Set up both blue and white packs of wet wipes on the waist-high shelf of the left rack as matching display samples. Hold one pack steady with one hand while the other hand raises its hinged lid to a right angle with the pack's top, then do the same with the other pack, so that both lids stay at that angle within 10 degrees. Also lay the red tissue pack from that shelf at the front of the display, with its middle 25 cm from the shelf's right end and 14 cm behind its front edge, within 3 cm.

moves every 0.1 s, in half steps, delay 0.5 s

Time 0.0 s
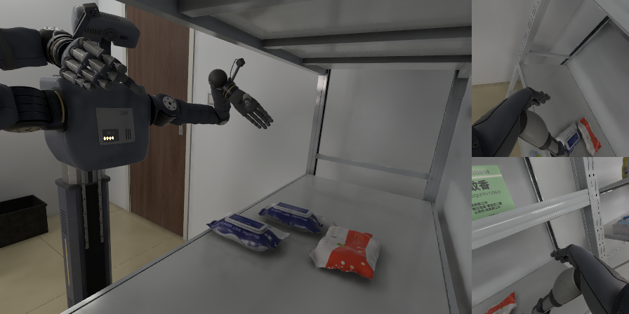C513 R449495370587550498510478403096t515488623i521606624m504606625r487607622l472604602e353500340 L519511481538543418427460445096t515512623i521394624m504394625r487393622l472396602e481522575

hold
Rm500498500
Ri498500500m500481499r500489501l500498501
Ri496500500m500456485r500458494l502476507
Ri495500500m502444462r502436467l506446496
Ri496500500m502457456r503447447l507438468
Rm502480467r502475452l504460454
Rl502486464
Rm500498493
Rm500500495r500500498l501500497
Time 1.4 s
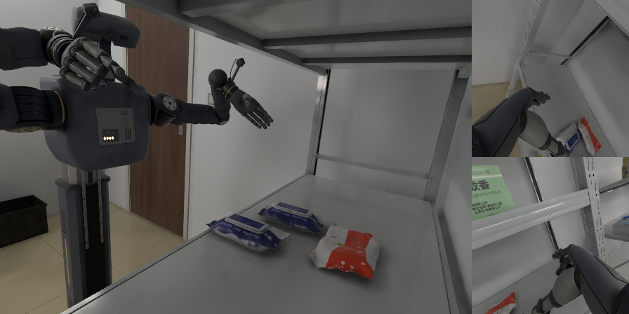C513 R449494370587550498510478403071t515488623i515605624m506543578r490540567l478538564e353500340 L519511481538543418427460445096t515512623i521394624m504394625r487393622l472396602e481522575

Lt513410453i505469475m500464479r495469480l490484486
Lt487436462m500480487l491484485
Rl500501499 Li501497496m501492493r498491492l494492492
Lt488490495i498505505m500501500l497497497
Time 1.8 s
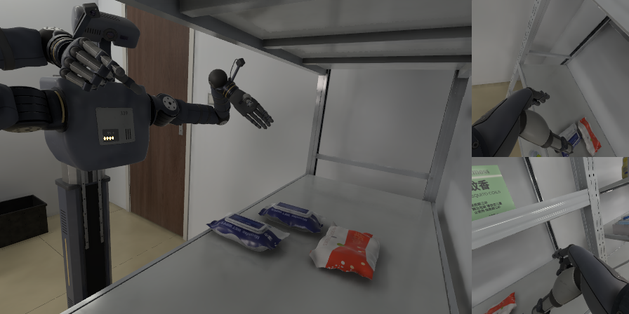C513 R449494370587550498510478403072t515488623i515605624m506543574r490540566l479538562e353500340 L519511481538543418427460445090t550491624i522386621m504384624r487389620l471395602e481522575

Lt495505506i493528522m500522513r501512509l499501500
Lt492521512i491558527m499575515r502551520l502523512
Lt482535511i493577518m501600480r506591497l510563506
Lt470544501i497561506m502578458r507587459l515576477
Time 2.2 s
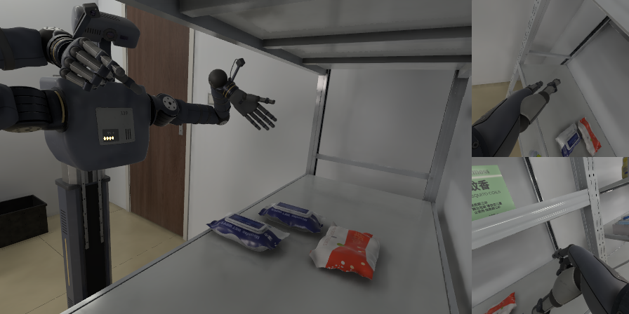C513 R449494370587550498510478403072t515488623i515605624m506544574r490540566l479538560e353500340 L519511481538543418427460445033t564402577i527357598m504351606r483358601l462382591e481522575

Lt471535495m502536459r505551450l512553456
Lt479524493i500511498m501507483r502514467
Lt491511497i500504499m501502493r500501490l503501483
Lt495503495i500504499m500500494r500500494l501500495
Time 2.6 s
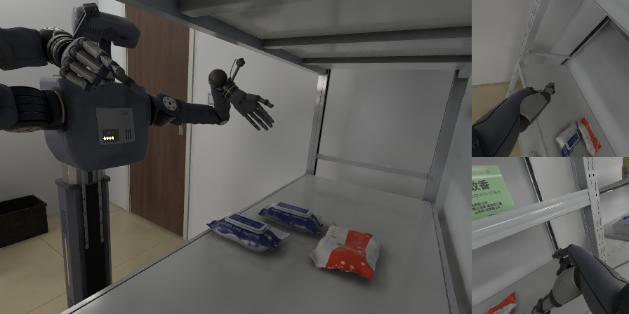C513 R449494370587550498510478403072t515488623i515605624m506543574r490540566l478539560e353500340 L519511481538543418427460445000t551417588i517413628m504421620r486409620l465408605e481522575

R501502502502500501500 Lt498502498m500500495
R506512508506496502500 Li500503499
R514526516515490506500 Lt499501499i500503499
R521544528527484509500
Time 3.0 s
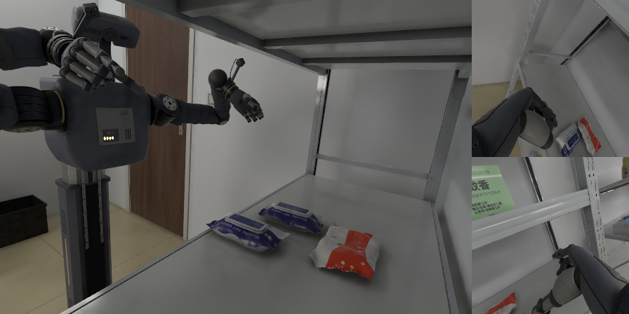C513 R449494370587550498510478403072t515488623i515605624m506544574r490540566l478539560e353500340 L519511481538543418427460445000t523454583i517447626m506456579r490460570l477461561e481522575

R528560545538480512500e509510496 Li500501500
R530574560550476515500e515510500
R528582576563474521500e516516496
R520584588576476524500e518520496
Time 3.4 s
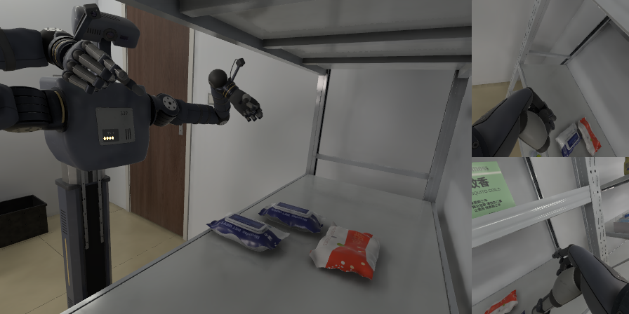C513 R451497372586551503514483402072t515488623i515605624m506544574r490540566l478539560e354500340 L519511481538543418427460445000t521455581i517451625m506456574r490460566l478461560e481522575

R513578601590478526500e516526496
R507566607602484529500e519530497
R505548607609492533500e523530498
R505528600616500537500e521538497
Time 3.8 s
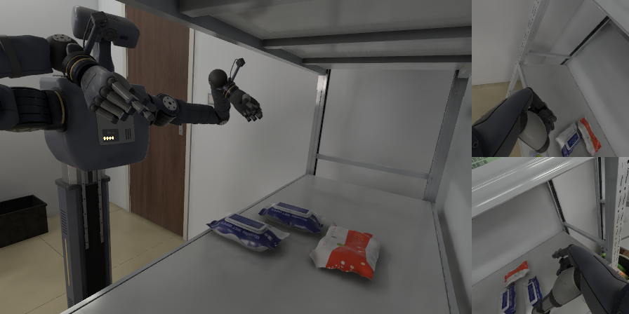C513 R457512386577553536529520407072t515488623i515605624m506544574r490540566l478539560e357503339 L519511481538543418427460445000t521456580i517453624m506456574r490460566l478461560e481521575

R510510587621510542500e519540497
R520496565624518547500e519542497
R531490539623526551500e516542500
R542492513618532554500e514544502
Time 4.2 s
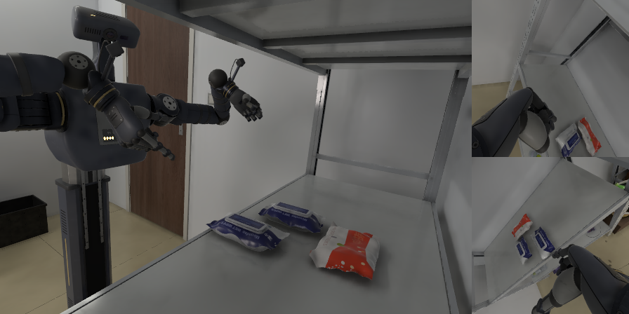C513 R459525409563525573528581448072t515488623i515605624m506544574r490540566l478539560e361509338 L519511481538544418427460445000t521456580i517453624m506456574r490460566l478461560e481522575

R553502489614536555500e514544504
R559516472605540557500
R559532458593542556500
R552546454583542553500
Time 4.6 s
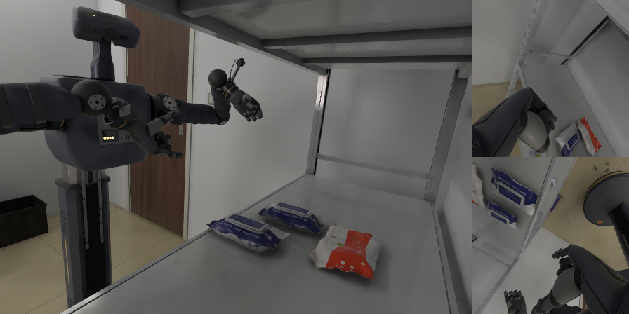C513 R463524423572480566497595532072t515488623i515605624m506543574r490540566l478539560e366517338 L519511481538543418427460445000t521456580i517453624m506456574r490460566l478461560e481521575

R543558454572538548500
R535560455560534541500
R525558461547530535500
R516548471534524528500e499516502
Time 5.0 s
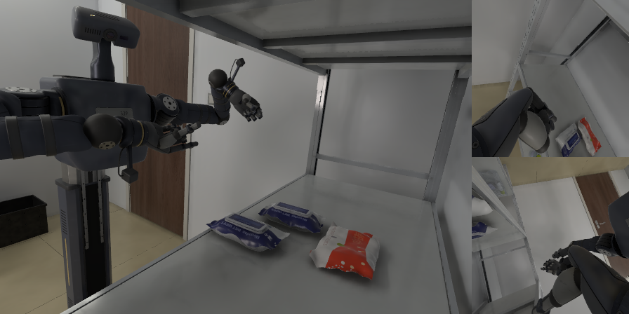C513 R476527416595478522488539591072t515488623i515605624m506543574r490540566l478539560e368526339 L519511481538543418427460445000t521456580i517453624m506456574r490460566l478461560e481521575

R509534480524516519500
R504520491512510509500
R501506496503504503500
hold
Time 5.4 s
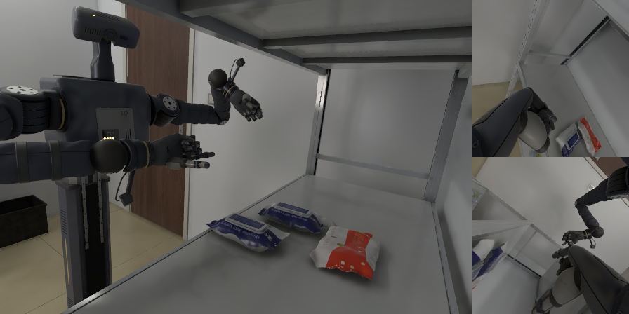C513 R484540406600506492508493599072t515488623i515605624m506543574r490540566l478539560e370532340 L519511481538543418427460445000t521456580i517453624m506456574r490460566l478461560e481521575

hold
R503496505504504507500t500502500i500495501 L519494491505508497500e514510487
R507494506508512517500t500510501i500485501 L539490479512518495500
R512492509512518526500t500512501i500484498 L556490467517528492500
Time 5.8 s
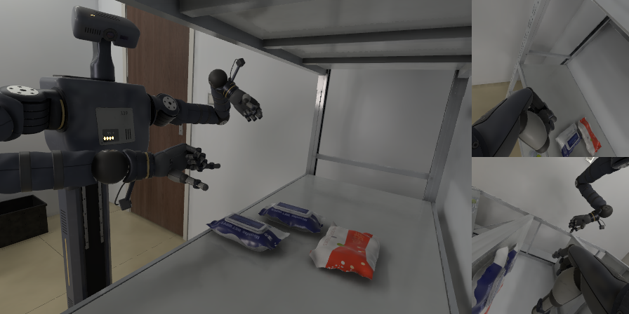C513 R485546403598516485517483597072t515488623i515605624m506543574r490540566l478539560e370534340 L519511481538543418427460445000t521456580i517453624m506456574r490460566l478461560e481521575

R514492510516522533500t500513499i500486493 L561496456521536489500
R514490510519524538500t500512494i501486483 L557504449525538484500
R514488510518524540500t500513486i501489485 L548512444526538480500e537534446
R514486510518526542500t501512484i500497492 L536522443526538478500e530532450
R516484510518526542500t500505491i500498497e551396532 L527532443525538476500e520526462
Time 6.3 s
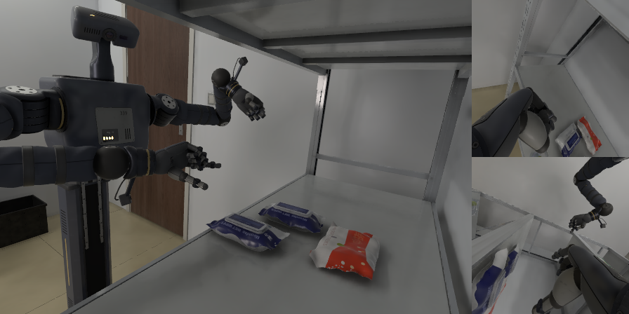C513 R486545403595524481524480595061t515494624i515595625m506543574r490540566l478539560e375525339 L524510478532547418421465449000t521456580i517453624m506456574r490460566l478461560e486525569

R516480510520526541500t500503496i499501500e546400539 L519540443526536474500e513522473
R518478511520528541500t499504500i500496498m500500499r500500499l501500499 L511546443524534471500
R516476508520528541500t500503497i500499499m501500500 L503550441525534469500
R517478507518526540500t500504499i501495498m500500499 L499554440525534469500
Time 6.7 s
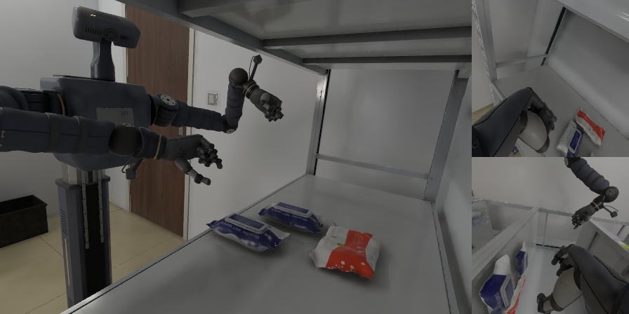C513 R489544405580552471546478586035t516511615i516577609m506543574r490540566l478539560e386505342 L535512467515559421406483469000t521456580i517453624m506456574r490460566l478461560e494532557

R517482507520526541500t501500498i500501500m500500501 L499556440525532469500
R518488509520526541500l500500501 L499556442523532469500
R518496509520526541500r500500501 L499556442523532469500
R519504507520526541500 L501556440523532467500
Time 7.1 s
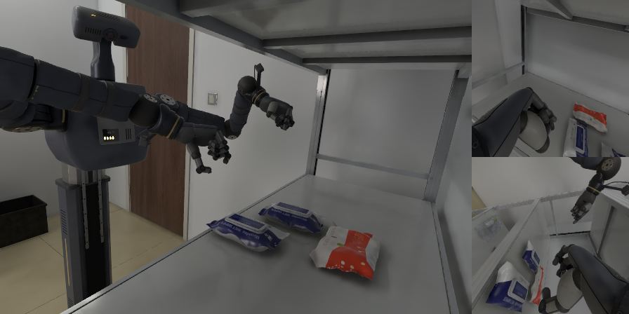C513 R492541407555577466568483571029t516516609i516576608m506544574r490540566l479539560e395486351 L538521455508571430400506494000t521456580i517453624m506456574r490460566l478461560e496537551

R519512507520526541500 L503554441523532467500
R517518505519526538500 L505554441521530466500
R515522504516522533500 L507552442520530464500
R512522503513518528500e535518524 L508552446520530464500
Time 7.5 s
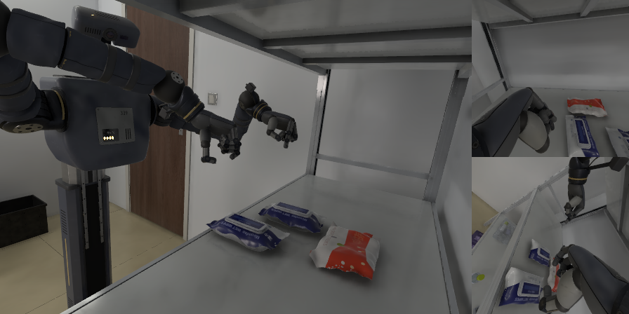C513 R494538408523593471583496555027t516517607i516576607m506543574r490540566l479539559e403478360 L538534443510581442406527521000t521456580i517453624m506456574r490460566l478461560e498542545

R507516504509512519500 L508544455519526468500
R505510503505508512500 L506534462513520474500
R502506501502504507500 L505522472509514482500
R500502500501502502500 L503516482505508489500
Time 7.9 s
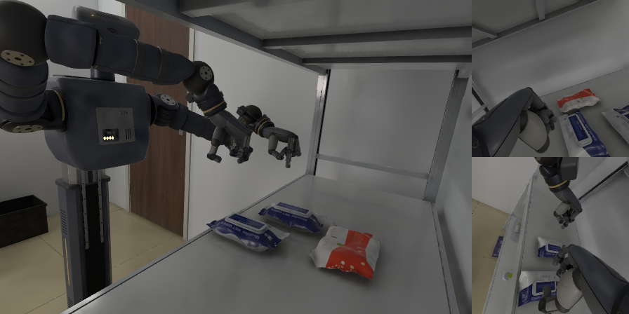C513 R497541410491598484591514539028t516517607i516577607m506544574r490540566l479539560e413482365 L539546431519586453423543547000t521456580i517453624m506456574r490460566l478461560e499546538

L502506492502504494500
hold
L499498502
hold
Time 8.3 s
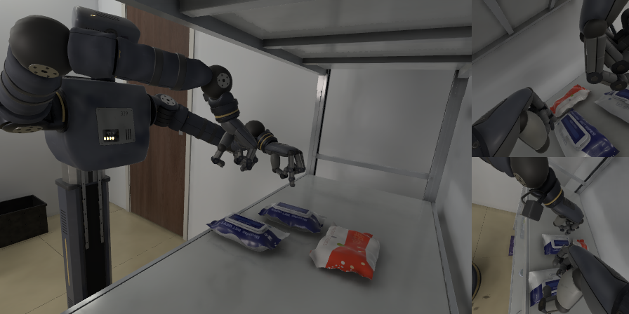C513 R498544411477597492591524533028t516517607i516577607m506544574r490540567l479539560e418484368 L541554421530586459443551565000t521456580i517453624m506456574r490460566l478461560e499548533

hold
hold
L502510494
L503520490
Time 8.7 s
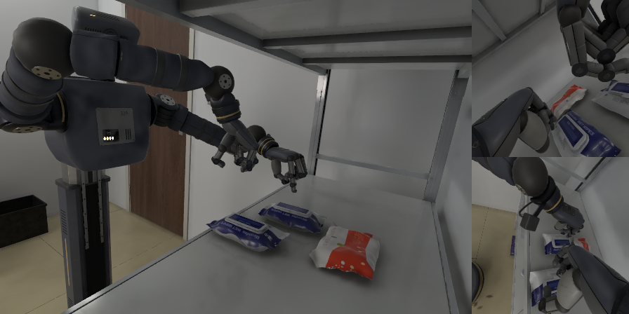C513 R498544411477597492591524533028t516517607i516577607m506544574r490540567l479539560e418484368 L542556420532586459447552567000t521456580i517453624m506456574r490460566l478461560e499549533

L501532488e498508491
L501536488
L502534492
L501530498
L500522500
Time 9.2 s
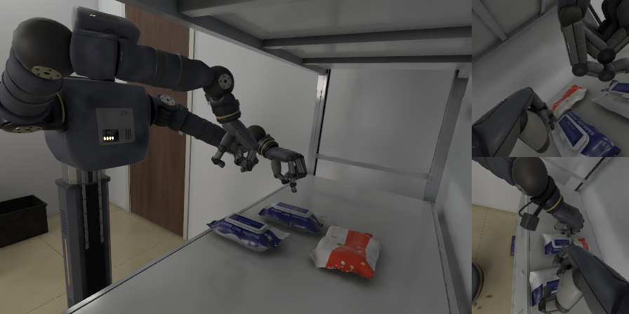C513 R498544411477597492591524533028t516517607i516577607m506544574r490540567l479539560e417484368 L542557419532586459447552567000t521456580i517453624m506456574r490460566l478461560e499550532

L500520500
L500518500
L498524499502500501500
L494524498
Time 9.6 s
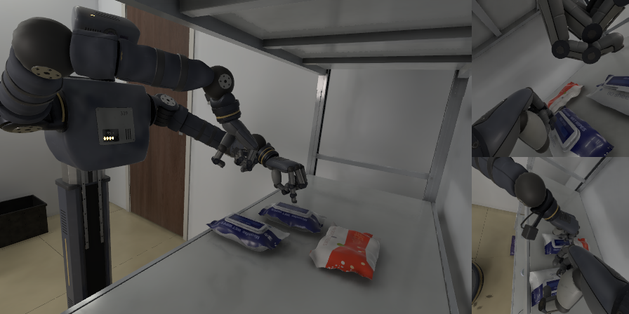C513 R498544411477597492591524533028t516517607i516577607m506544574r490540567l479539560e417484368 L542564417532586459447552567000t521456580i517453624m506456574r490460566l478461560e498552531

L488524499
L474522497
L459520498
L449520499
